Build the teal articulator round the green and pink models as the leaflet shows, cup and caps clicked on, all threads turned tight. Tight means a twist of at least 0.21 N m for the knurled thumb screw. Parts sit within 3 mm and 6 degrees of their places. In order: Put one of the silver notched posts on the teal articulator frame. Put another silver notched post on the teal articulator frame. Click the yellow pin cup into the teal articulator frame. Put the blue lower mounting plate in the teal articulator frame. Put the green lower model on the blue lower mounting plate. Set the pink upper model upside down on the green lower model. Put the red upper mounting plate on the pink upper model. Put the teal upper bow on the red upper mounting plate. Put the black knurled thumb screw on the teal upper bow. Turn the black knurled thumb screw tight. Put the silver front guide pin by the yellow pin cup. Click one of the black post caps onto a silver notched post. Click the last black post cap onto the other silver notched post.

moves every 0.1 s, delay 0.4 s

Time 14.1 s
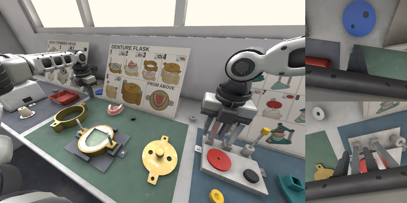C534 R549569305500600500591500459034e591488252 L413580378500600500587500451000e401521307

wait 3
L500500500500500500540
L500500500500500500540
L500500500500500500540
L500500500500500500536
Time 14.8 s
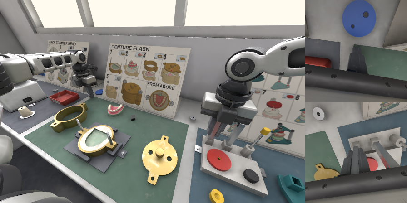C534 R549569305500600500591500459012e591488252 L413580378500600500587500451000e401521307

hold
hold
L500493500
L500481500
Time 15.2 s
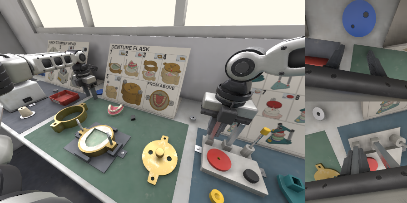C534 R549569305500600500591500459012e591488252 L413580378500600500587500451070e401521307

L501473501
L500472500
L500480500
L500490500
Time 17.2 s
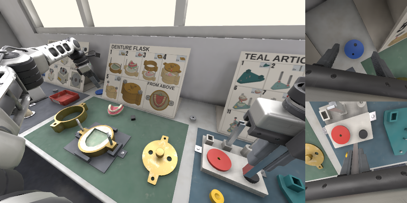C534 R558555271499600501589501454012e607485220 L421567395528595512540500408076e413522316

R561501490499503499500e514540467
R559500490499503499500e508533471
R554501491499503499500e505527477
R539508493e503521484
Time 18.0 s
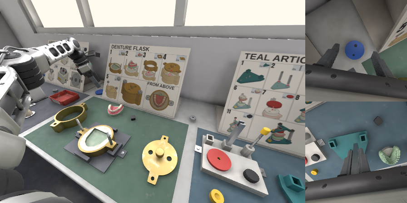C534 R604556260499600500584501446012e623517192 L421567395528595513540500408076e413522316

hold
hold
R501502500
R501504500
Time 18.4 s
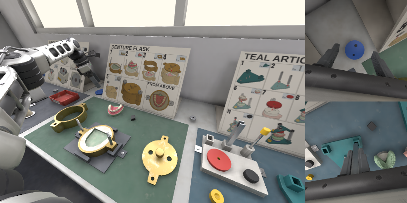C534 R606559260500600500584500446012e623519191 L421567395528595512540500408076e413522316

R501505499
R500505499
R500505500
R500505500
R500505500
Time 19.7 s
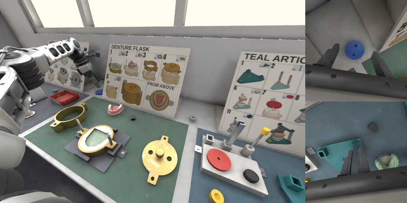C534 R607565259500600500584500446012e623521190 L421567395528595512540500408076e413522316

R500501500
hold
hold
R500501500499500500514
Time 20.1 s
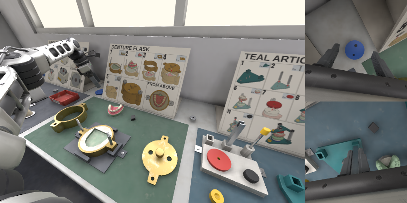C534 R607566259500600500584500446012e623522190 L421567395528595513540500408076e413522316

hold
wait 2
R500493500 L500507500
R500480500 L500520499
R500468500 L499528499
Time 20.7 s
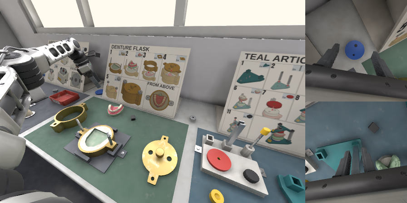C534 R607567259500600499584499446026e623521190 L421567395528595512540500408076e413522316

R500460500 L499528500
R496458504 L500520500500500500460
R490460509500499500500 L500509500500500500460
R478471519500498500503 L500502500500500500460
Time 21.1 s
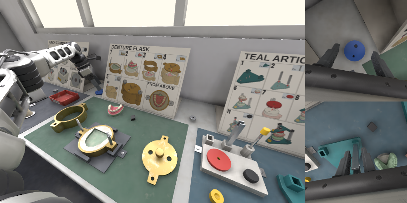C534 R607559259500600499584499446026e623519191 L420574394528595512540500408076e411525316

R464488531500497500500e491466533 L500500500500500500490
R455499539500496500500e488465541 L500500500500500500490
R453502541500496500500e485469545 L500500500500500500490
R453502541501496501503e481474548
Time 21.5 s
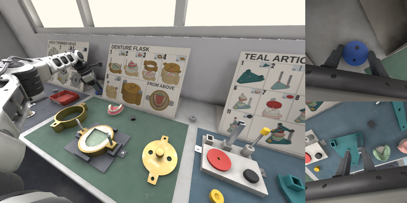C534 R602542264500600500585500447029e622509198 L420580394528595512540500408059e411527316

R453503541501495501500e478478549
R454502540501495501500e475482548
R456502538501496500500e473487546
R464506531501497500500e476493537
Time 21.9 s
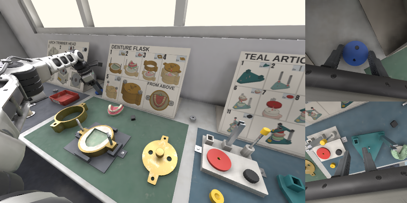C534 R582542281500600499588499452032e615495218 L420579394528595513540500408059e411527315

R476512521
R489512511501499501500
R497506504
hold
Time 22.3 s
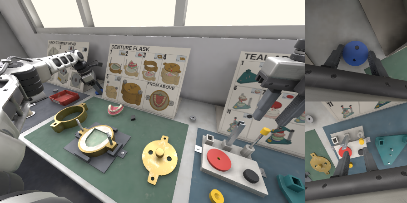C534 R564544297501600499591499458032e604489237 L421579394528595512540500408059e411527315

R500500500500500500500
hold
hold
R500511500
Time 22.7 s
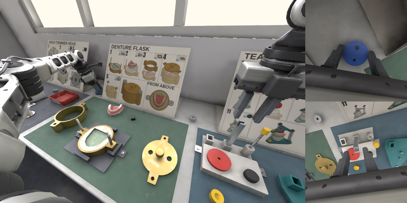C534 R560547299500600500591500459032e602490240 L421579394528595512540500408059e411527316

R500522500
R501528500
R501528499
R500528499e502507505
R500527500e501506506
R499524500e501507506
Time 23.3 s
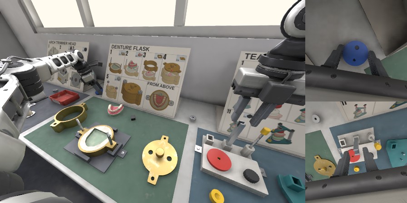C534 R560553299500600500591500459032e604492242 L420579394528595512540500408059e411527316

R500519500
R500510500
hold
R500500500
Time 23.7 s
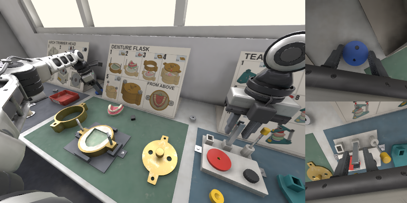C534 R561565299500600500591500458032e605496244 L421580394528595512540500408059e411527316

R500500500500500500468
hold
hold
hold
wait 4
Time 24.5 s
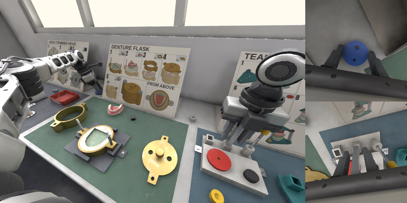C534 R561569299500600500591500459032e605497245 L421579394528595512540500408059e411527316

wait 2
R500487500 L500488500
R500473500 L500474500
R500461500 L501464499
R500455500e493483491 L502460498499500501500
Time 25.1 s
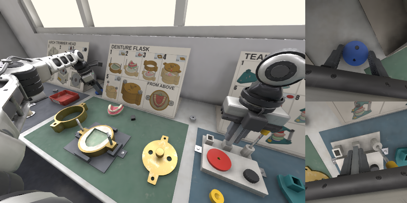C534 R561569299500600500591500459012e605497245 L421579394528595512540500408059e411527316

R500450500e491482491 L504458495499500502500
R500452500e491484493 L506457491499500503500
R500467500 L510458486498500504500
R500484500 L514460481497500506500e497477492
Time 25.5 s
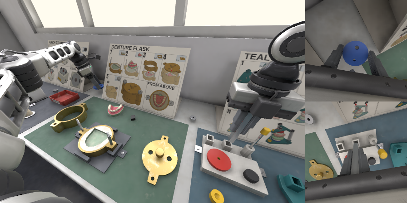C534 R561553299500600500591500458012e603492241 L421566394528595512540500408059e412521316

L518464475496500508500
R500499500 L521467470496500509500
L524473466495500510500
L525478464494500510500
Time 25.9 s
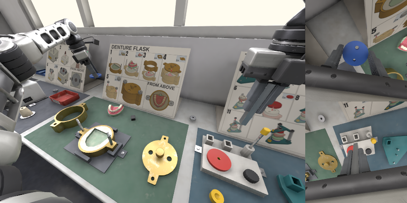C534 R561539299500600500591500459012e601487239 L425547388521597510540500408059e412512313

L522485469495500509500
L517491477496500507500
L510497487
L504499496499501501500
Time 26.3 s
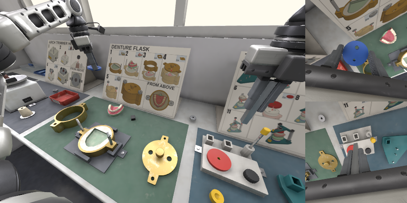C534 R561538299500600500591500459012e601487239 L435535374507600503540500409059e409506309

hold
L500501500500500500500
hold
hold
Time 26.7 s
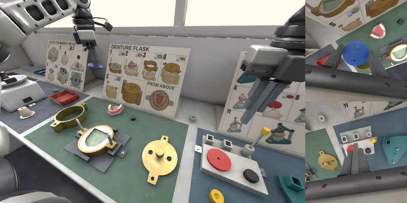C534 R561538299500600500591500459012e601487239 L439532367500600500540500408059e409505308

B499500501
B496500508
B489500521
R499499500 L498499500 B481499536
R498499500 B474499549
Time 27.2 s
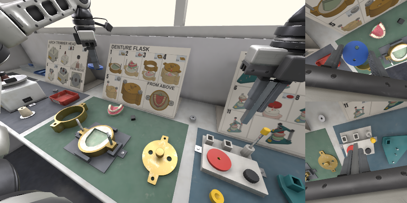C534 R561539299500600500591500459012e601487239 L439533367500600500540500408059e409505308

L499499499 B469499559
L499500499 B466498567
B464497571
B463497572
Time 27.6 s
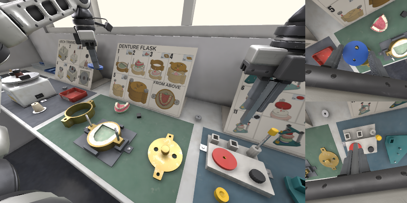C534 R561538299500600500591500459012e599487240 L439533367500600500540500408059e406505304

B464498570
B466498565
B471498556
B477499545
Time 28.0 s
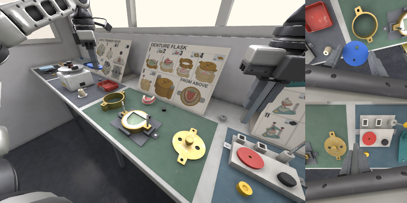C534 R560539300500600500591500459012e599487241 L439533367500600500540500408059e405505303

B484500532
L501501501 B492500517
R501500500 L502500501 B498500502
B501500489
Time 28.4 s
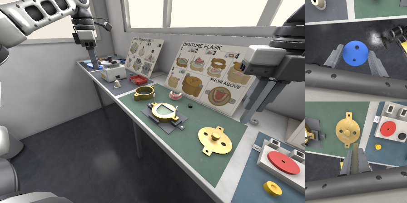C534 R560538300500600500591500459012e600487240 L439533367500600500540500408059e407505306

R501500500 B500500478
L501500500 B500500467
R501500499 B500500457
B500500447
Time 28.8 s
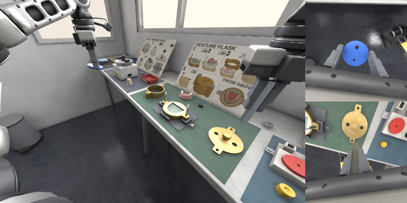C534 R560538299500600500591500458012e601487239 L439533367500600500540500408059e410505309

Le501496499 B499500439
L501499500 B499500433
B500500428
B500500424
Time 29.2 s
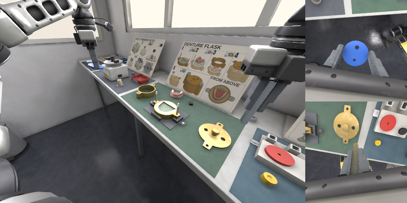C534 R561539299500600500591500459012e601487237 L440533368500600500540500408059e411505310

R501500499 B500500422
L500500500 B500500422
B500500423
B500500427
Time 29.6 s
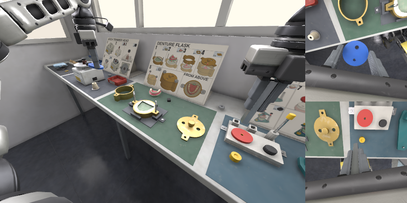C534 R561538299500600500591500459012e601487236 L440532368500600500540500408059e412504310

B500500432
B500500439
R499499501 B500500447
L499500499 B500500456
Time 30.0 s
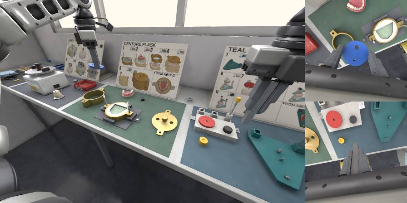C534 R561538299500600500591500459012e602487236 L440533368500600500540500408059e412504310

B500500466
B500500477
L499500500 B500500488
R499500500 L498500500 B506500497
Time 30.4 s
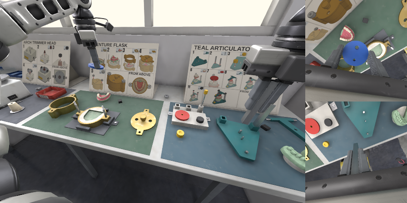C534 R561538299500600500591500459012e601487238 L440533368500600500540500408059e411504309

B519500501
R500501502 B533500502
B540500502
B537500502
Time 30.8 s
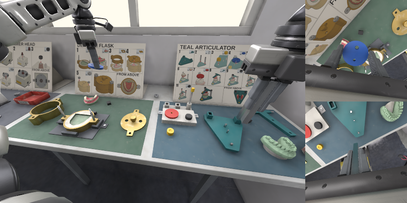C534 R561538299500600500591500459012e601487240 L440533368500600500540500408059e409504308

B524500501
hold
hold
hold
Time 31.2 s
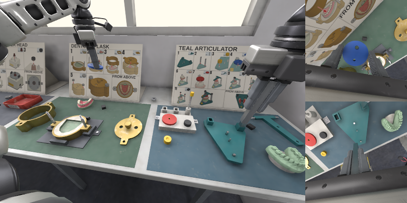C534 R561538299500600500591500459012e601487241 L439533368500600500540500408059e410504309

hold
hold
hold
R498507507500499500500
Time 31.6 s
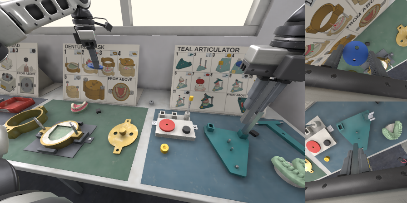C534 R561538299500600500591500459012e601487240 L439533368500600500540500408059e409504308

R495515515500497500500
R492523523500495500500
R490529528500494500500
R490531529500494500500
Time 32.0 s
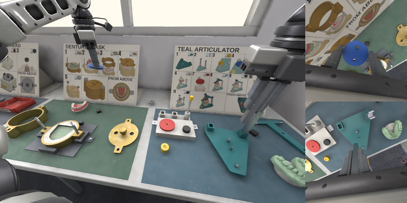C534 R560539301500600500591500459012e600487241 L439533368500600500540500408059e409504308

R491529527501494500500e487513524
R494525518501496500500e491510516
R496519509501498500500e497508509
R499511503e500504504
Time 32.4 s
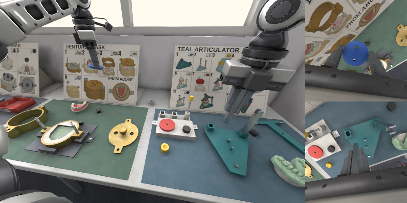C534 R556551312500600499594500467012e596493252 L439533368500600500540500408059e409504307

hold
hold
hold
hold
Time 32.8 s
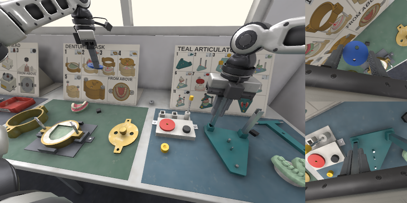C534 R555560317500600500596500471012e594497257 L439532368500600500540500408059e409504307

hold
R499500500
R499502500
R499505499
R499506499
R500505500
R500504500
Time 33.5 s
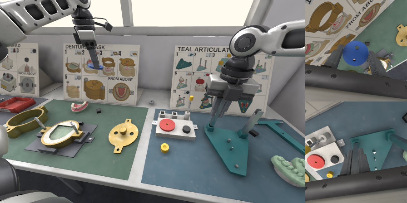C534 R554560317500600500596500470012e594497257 L439533368500600500540500408059e409504308

R500505500
R500505500
R500505500
R500505500
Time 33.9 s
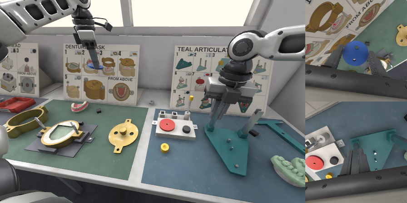C534 R554562317500600500596500470012e594498257 L439533368500600500540500408059e409504308

R500505500
R500505500
R500504500
hold
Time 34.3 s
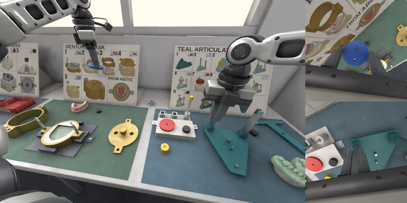C534 R554565317500600500596500471012e594499258 L439533368500600500540500408059e409504308

hold
R500500500499500500514
hold
hold
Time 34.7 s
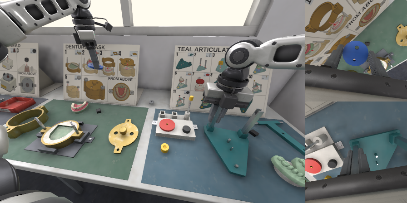C534 R554566317500600500596500471012e595499258 L439533368500600500540500408059e409504308

hold
R500498500
R500487500
R500475500
R500465500e495485493
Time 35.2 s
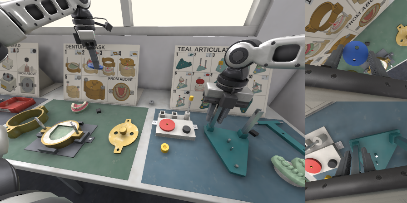C534 R554566317500600499596500471026e594499258 L439533368500600500540500408059e409504308

R499459500e493483493
R496456499500498500500e491484494
R491460497500496500505e490486496
R476481490500490500500e490491499
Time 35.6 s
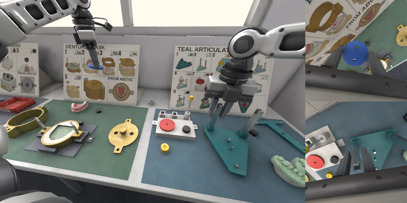C534 R554557317500600500596500471026e593496256 L439533368500600500540500408059e409504308

R460504484500482500506e490496504
R453520481500479500500e489501509
R452528480500479500504e487504513
R453531480500479500500e484506515
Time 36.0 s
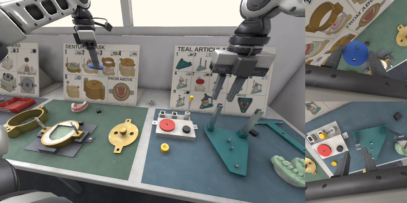C534 R549542315500600500598500478031e589490255 L439533368500600500540500408059e409504308

R453531480500479500504e480507517
R454529481500480501500e478508517
R459527483500482501500e478508516
R472525489500488500500
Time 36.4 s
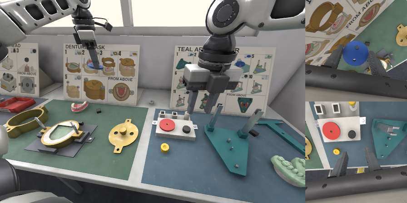C534 R529552306501600500600499510040e583491260 L439533368500600500540500408059e409504308

R485521494500493500500
R494513497
hold
R500500500
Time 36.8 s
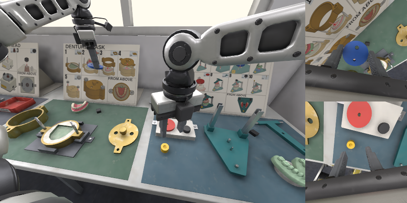C534 R512564299501600500594499535044e574494267 L439533368500600500540500408059e409504308

hold
R500501501
R500508500
R501517500500500501500
R501522500
R501522500
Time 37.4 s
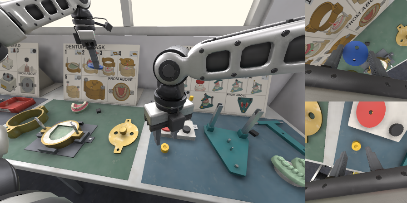C534 R510568299500600500593500537044e573496268 L439533368500600500540500408059e409504308

R500518500e497505504
R500514500
R500508500
hold
